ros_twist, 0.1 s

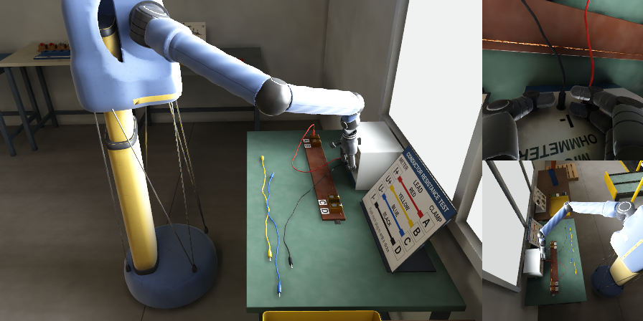R 874 -390 97, 19 23 -95, 18 95 27, 23, tips 0 -24 159, 15 22 160, -15 22 160. Base. Camera 100 -1806 1066, 16 84 -52, 98 -21 -3

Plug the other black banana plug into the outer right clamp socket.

twist: {linear: {x: -0.027, y: -0.022, z: 0.080}, angular: {x: 0.00, y: 0.00, z: 0.00}}
gripper: {position: 0.025}
thumb: {thumb_x: 0.000, thumb_y: -0.011, thumb_z: 0.000}
index: {index_x: 0.000, index_y: 0.000, index_z: 0.000}
middle: {middle_x: 0.000, middle_y: 0.012, middle_z: -0.001}
cmd_vel: {linear: {x: 0.000, y: 0.000}, angular: {z: 0.00}}
